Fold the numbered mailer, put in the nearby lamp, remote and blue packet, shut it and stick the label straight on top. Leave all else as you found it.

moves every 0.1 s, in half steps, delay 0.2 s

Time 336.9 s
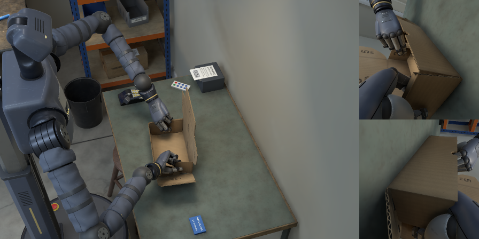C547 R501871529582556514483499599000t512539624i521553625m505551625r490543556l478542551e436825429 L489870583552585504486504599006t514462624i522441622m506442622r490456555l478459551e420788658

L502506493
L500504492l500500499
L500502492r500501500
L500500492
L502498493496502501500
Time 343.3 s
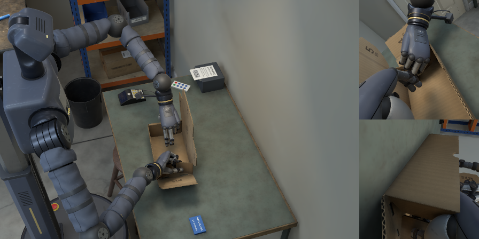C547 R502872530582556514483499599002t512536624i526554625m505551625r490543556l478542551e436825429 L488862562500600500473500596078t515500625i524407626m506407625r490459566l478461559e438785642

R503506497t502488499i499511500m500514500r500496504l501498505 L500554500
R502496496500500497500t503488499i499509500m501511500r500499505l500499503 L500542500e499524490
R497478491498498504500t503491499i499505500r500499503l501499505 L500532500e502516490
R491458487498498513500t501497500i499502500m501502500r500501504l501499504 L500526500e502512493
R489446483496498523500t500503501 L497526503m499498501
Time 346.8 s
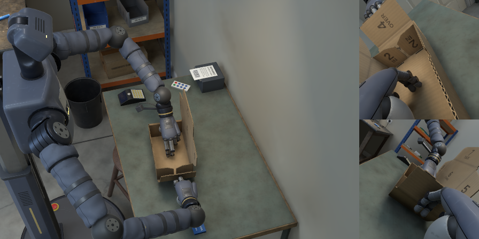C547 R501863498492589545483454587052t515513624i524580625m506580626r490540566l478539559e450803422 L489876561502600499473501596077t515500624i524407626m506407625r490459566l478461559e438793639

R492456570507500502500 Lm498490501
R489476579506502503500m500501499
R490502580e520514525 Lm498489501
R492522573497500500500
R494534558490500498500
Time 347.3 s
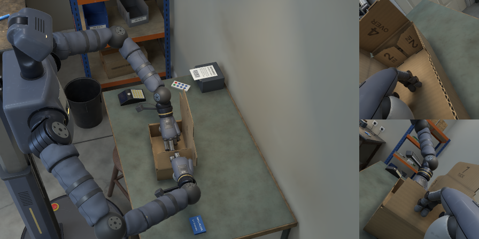C547 R498853517491586551485449584052t515513624i524579625m506580625r490540566l478539559e453804425 L488876561502600499473501596077t515499624i524407626m506407625r490459566l478461559e438793639

R496536542480500496500m500500501
R499528528470500495500i500503501 Lt500496501
R502518517465500492500
R504516510463500493500
R503518509462500494500i500499500 Lt500498500m500494500
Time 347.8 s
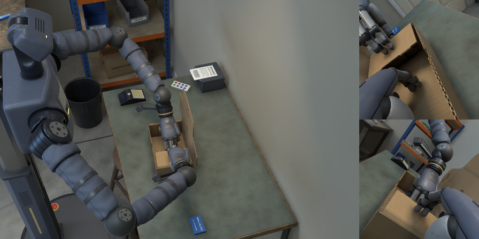C547 R496860527495594532483467593052t515513624i524581626m506580625r490540566l478539559e460802431 L489876561502600499473501596078t515500625i524407626m506405625r490459566l478461559e438793639

R503518509461500493500 Lt500494500i500502500m501503500
R504518507464500490500 Lt500488501i500505501m501508500r500500497l501499498
R504518504474502481500e521472513 Lt500482501i499508501m500511500
R503516500485502470500e506478497 Lt500484501i499506501r500500497l501500497
R503512497493502463500 Lt500486500m500506500r500500497l500500498
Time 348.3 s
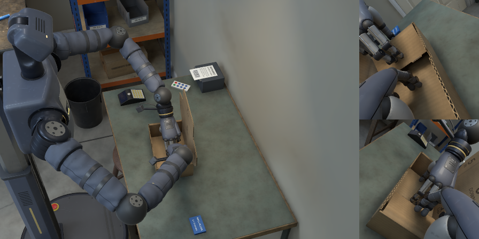C547 R496864528505600501482499598052t515513624i524580626m506581625r490540566l478539559e467795436 L489876561501600499473501596079t516501625i524407626m506406625r490459563l479460558e438793638

R503512497497502462500i499500499 Lt500488500i500505500l500500498
R504514496500502462500 Lt500492501i500504500m500499501r500500497l500500498
R503514497501502463500 Lt500496501i500503500m500498501l500499498
R503514497503502465500 Lt500498500i500502500r500499498l500499498
R504512499502502470500 Lt500499500i500501500m500496501r500499500l500499500
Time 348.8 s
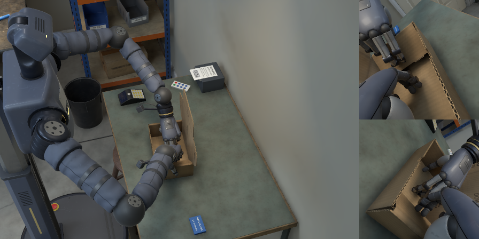C547 R497866527538593498485508599053t515513624i523581625m506580626r490540566l478539559e464795432 L489876561501600500473500596072t516497625i524408626m506412625r490459560l479460554e439792638

R506508500501500480500 Lt499500500r500499501l500500501
R506504500i500498501 Lr500500503l501501502
Lt500501500i500500501m500495501l501501502
Li500499500r500501503l501501502
Ll500500502
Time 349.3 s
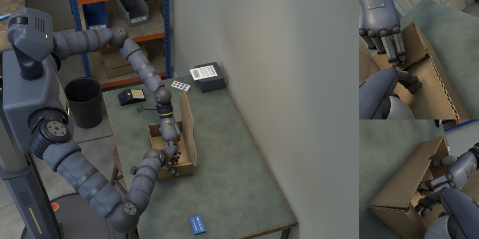C547 R497867527551586499487509599052t515513624i523581626m506580626r490540566l478539559e461799430 L489876561501600500473500596072t516497625i524408626m506412625r490459561l479460555e439792638

Rt500505500i501500500m500495500 Lr500500502l500500502
R506504497 Lt499502500
R504504496t500505500m500495500 Lr500500501
R504504496t500504500m500494500
R504504496t500504500i499500500m500498500
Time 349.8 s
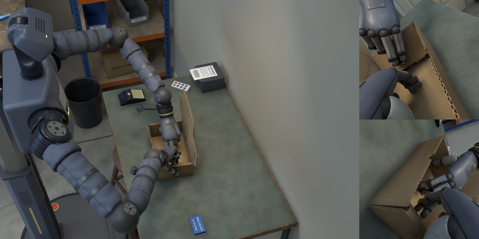C547 R497867527551586499487509599046t515518625i524582626m506576626r490540566l478539559e461799430 L489876561501600500473500596072t516497624i524407625m506412625r490459564l479460558e439792638

R506504495t500504500m500499500 Lr500500501
R506504495t500504500m500500499 Ll500500501
R506504495t500504500
Rt500504500i500500499
R506502497t500504500m500499500
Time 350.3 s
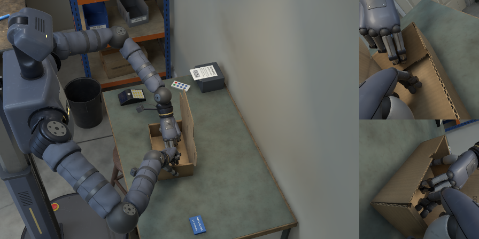C547 R498868525551586499487509599042t515523625i524583626m506577626r490540566l478539559e460799429 L489876561501600500473500596072t516497624i524407625m506412625r490459565l479460559e439792638

R506504495501498501500t500504500
R506506495506496503500t500504500i500500501
R504510496508494503500t500504500
R504514496511492503500t500504500
R504514493514492503500
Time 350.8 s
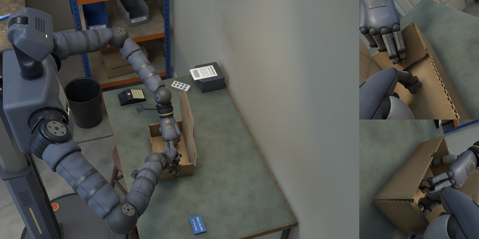C547 R498868524550586504484505599036t516529625i524584626m506578626r490540566l478539559e459797428 L489876561501600500473500596072t516497624i524407625m506412625r490459565l479460559e439792638

R506514495514492503500t499503500i500501500
R504512496508494503500t499503500
Rt500503500r500500501
Rt500504500i500501500
R503506497t500503499i500499500m500497499
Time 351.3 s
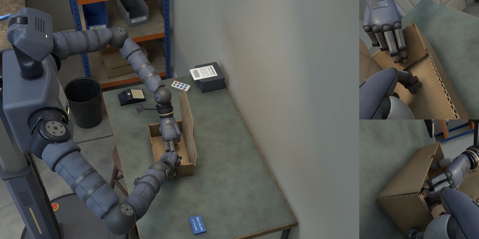C547 R498869524549586515478495598032t515533625i524584626m506578626r490541565l478539559e459795426 L489876561501600500473500596072t515497624i524407625m506412625r490459565l479460559e439792638

R503504497t501515494i500492499m500490497r500500499l501500498
R504502499t503526488i499485498m500484495r500500497
R503500500501500501500t504529486i499484498m499482494l501500497
R501498504504498502500t504528486m499485495r500500497
R500498506507496502500t503527487m499486496r500500497l501500498
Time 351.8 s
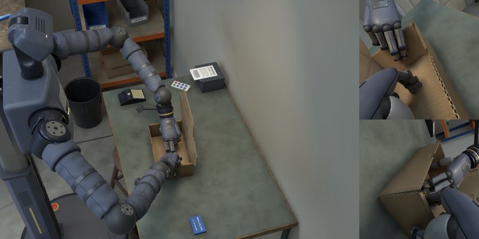C547 R499870523548586514479496598017t515540622i523574625m506571624r490541563l479539557e459794426 L489876561501600500473500596072t516497624i524408625m506412625r490459565l479460559e439792638

R500498506510496502500t503528487i499492499m500486496l500500498
R501496504510496502500r500500497l500500498
R500496506507494502500m500485495l500500498
R501496507507496502500i500491498r500501497l500501498
R501496507504498502500
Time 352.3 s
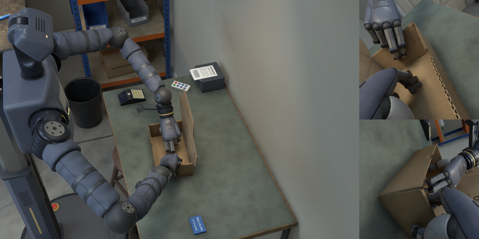C547 R499870523547586521475490596016t515542623i523575625m506571625r490541559l479539554e461790426 L489876561501600500473500596072t516497624i524408625m506412625r490459565l479460559e439792638

hold
Rt503526486m499484494r500501498l500501498
hold
hold
R498496507504498502500
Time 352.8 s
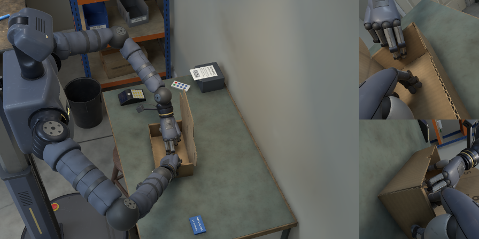C547 R499870523546586522475489596016t515542623i523574625m506571625r490542556l478541551e462788426 L489876561501600500473500596072t516497624i524408625m506412625r490459565l479460559e439792638

R500498506506496500500e506490503
R500498506507496502500
R498496507508496503500e481528488
R498496507510494502500
R498496507510494502500
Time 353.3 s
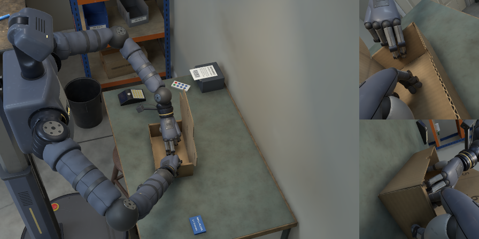C547 R499870523545585527473484595014t515542623i523573625m506570625r490542556l478541551e460790425 L489876561501600500473500596072t516497624i524408625m506412625r490459565l479460559e439792638

R498496507510494502500
R498496507510494502500
R498496507510496502500
Rt502525488r499501500l500501500
R497494508
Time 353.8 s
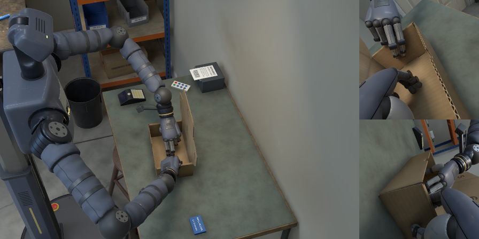C547 R499870522543584534470478593014t515543622i523573625m506570625r490542556l478541551e454798423 L489876561501600500473500596072t516497624i524408625m506412625r490459565l479460559e439793638

hold
hold
hold
hold
R498496507503498500500
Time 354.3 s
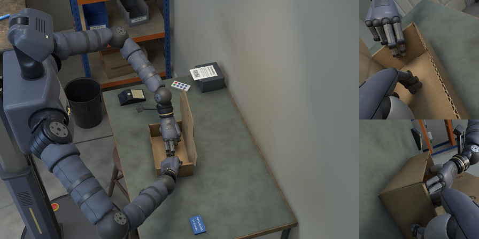C547 R499870522543583535470477593013t515543623i523572625m506570625r490543556l478542551e453799423 L489876561501600500473500596072t516497624i524408625m506412625r490459565l479460559e439793638

R498496504
R499496501
R499494501503498500500t502526487i499491498m499482493r500500499
R500494500
R500494497504498502500
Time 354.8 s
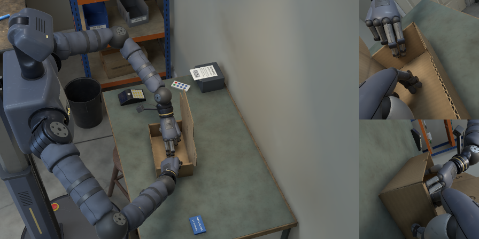C547 R499870522543583536469476592012t516544623i523572625m506570625r490543556l478542551e453799422 L489876561501600500473500596072t516497624i524408625m506412625r490459565l479460559e439792638

R502494496
R502494496t501525487i499490498m500481492
R503494497
hold
hold
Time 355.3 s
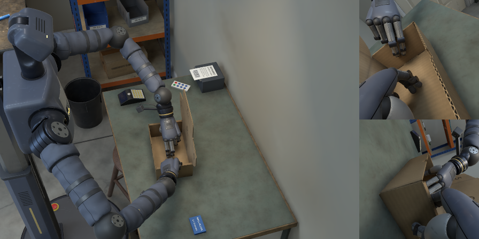C547 R498870521542583537468475592009t516546622i523571625m506569625r490543556l478542551e451800422 L489876561501600500473500596072t515497624i524407625m507412625r490459565l479460559e439792638

hold
hold
R503494497
R502494496503498500500
R503494494504498502500t500523488
R503494494
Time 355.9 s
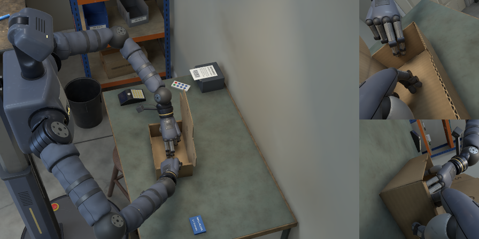C547 R498870521542583537468475592009t516546622i523571625m506569625r490543556l478542551e451801421 L489876561501600500473500596072t515497624i524407625m507412625r490459565l479460559e439792638

R503494494506500500500
R503494494506498500500
R503494494
R502494496504498502500
R502494496506498500500
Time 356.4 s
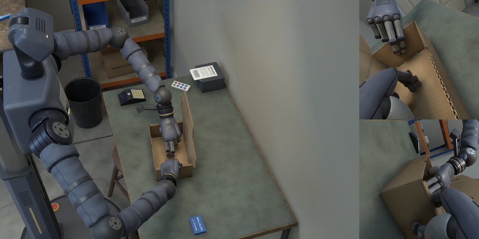C547 R498870520541582539468473591008t515545622i523569624m506567625r490543556l478542551e449802421 L489876561501600500473501596079t514500624i524406625m507407624r490459565l479460559e439793638

R502494496
hold
hold
hold
hold
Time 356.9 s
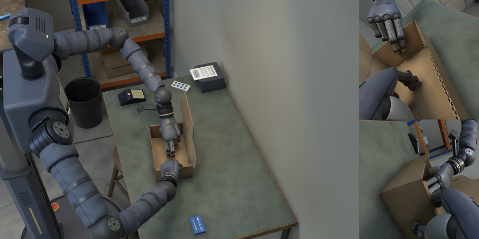C547 R498870519541582540468472591007t515545623i523569624m506567625r490543556l478542551e449802420 L489876561501600500473501596080t514501624i524406625m507405624r490459565l479460559e439793638

hold
Rt499520490i500496499m499486493
Rt498515494i501498500m500489495e487514498
Rt497512495i501500500m500490495e479526498
Rt497510496i501501500e475530499
Rt497509496i500501500m499491495e476530501
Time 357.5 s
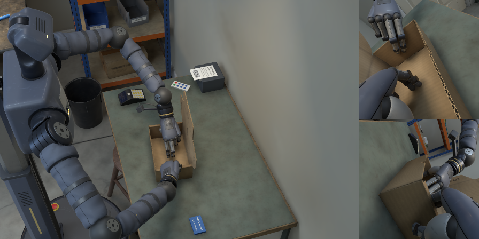C547 R498870519541582540468472590008t515545623i523570624m507567625r490543556l478542551e447804420 L489876561501600500473501596080t515501624i524406625m507405624r490459565l479460559e439793638

Rt498508497i500501501m499492496e474532502
Rt498507497e473536503
R501496501e474534505
R501502504493504498500t498507497e486518502
R498510507483510497500m500493496
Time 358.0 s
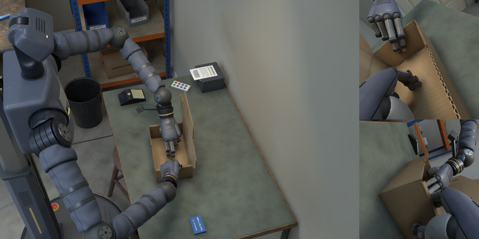C547 R498869519541582541468471590011t515544623i524573625m506567625r490543556l478542551e441813421 L489876561501600500473501596080t514501624i524406625m507405624r490459565l479460559e439793638

R497514511477514496500t499505498i501501499m500494497
R494520514475516496500t499506498i500499500
R494524517473514498500i499499500
R494528517475512499500t501510497m500494499
R495528515482508501500i500498499
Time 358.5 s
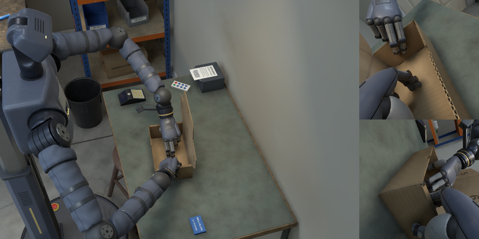C547 R498869520549585520479489597010t515544623i524571625m506567624r490542552l478542551e444810422 L489876561502600500473501596080t514502624i524406625m506406625r490459565l479460559e438793638

Rt501510496
Rt501510496i500499500m500493499
hold
Rt501513495i500498500m499492498r499501505
R497522511t502522489i499493498m499487495l501499501
R497516511t503529484i499490497m499484494
R497514511
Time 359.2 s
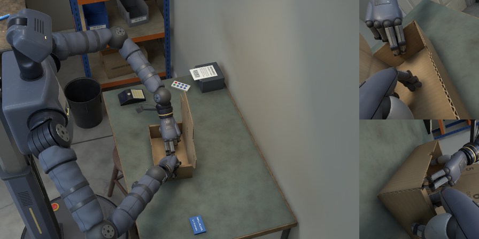C547 R498869520550585514483494598008t516545623i523569624m506567625r490541552l478542551e444811422 L489876560502600499473501596080t514502624i524407625m506406625r490459565l479460559e438793638

R497514511t504529484i499490497m499483493
Rm499483494l500501500
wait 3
R497512511
R497508511497498503500
R498506510
R498504510497498503500
